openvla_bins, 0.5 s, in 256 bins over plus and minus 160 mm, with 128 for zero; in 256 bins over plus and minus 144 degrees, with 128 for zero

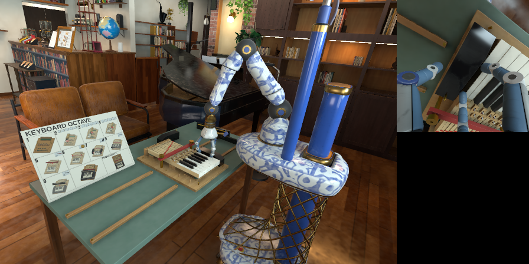R 53 108 1261, -6 92 39, -61 28 -75, 79, tips 0 -51 147, 40 23 147, -39 22 146. Base. Camera 650, 8 -92 -38

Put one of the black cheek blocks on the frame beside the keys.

128 128 128 128 128 128 119 128 129 128 124 126 128 131 127 127 128 128 128
